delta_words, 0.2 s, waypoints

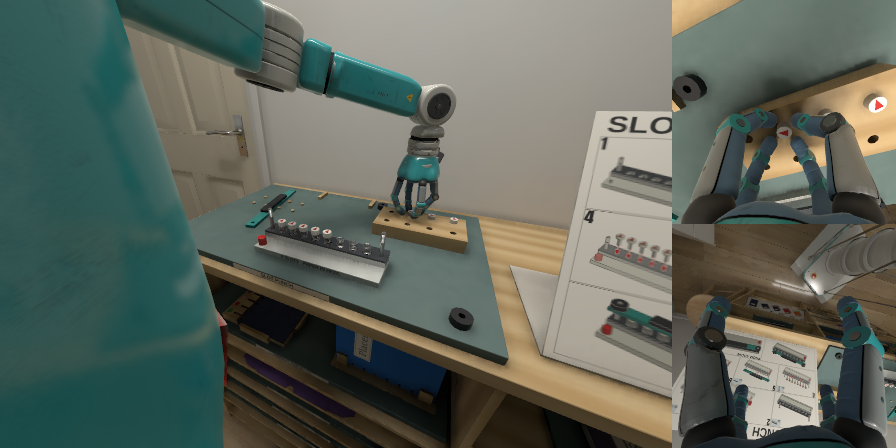R 348 -45 -52, 0 100 0, -57 0 82, 126, tips 0 -73 123, 72 0 123, 0 72 123, -72 0 123. L 175 215 473, 0 100 1, 100 0 -1, 25, tips 0 19 123, 19 0 123, 0 -20 123, -19 0 123. Base. Head 55 28. Camera 272, 0 47 88, 100 0 0

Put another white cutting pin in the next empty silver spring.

R right 0 L down 2 tipaway 0 close 10t500496501i494500500m500506500r508500501 B500500500 E499500
